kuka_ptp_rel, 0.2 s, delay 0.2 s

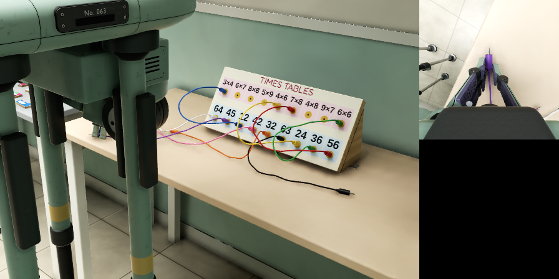R joints -107 103 101 105 -89 -81 -116, 477 453 22, -10 17 -98, 87 49 0, 13. Torso joints 614. Base. Camera -420 -721 636, 71 57 -40, 64 -77 3

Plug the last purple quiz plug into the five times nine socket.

PTP_REL {A1 0.05, A2 2.11, A3 -4.60, A4 1.23, A5 -5.00, A6 -1.67, A7 8.23}
GRIP(0.0)
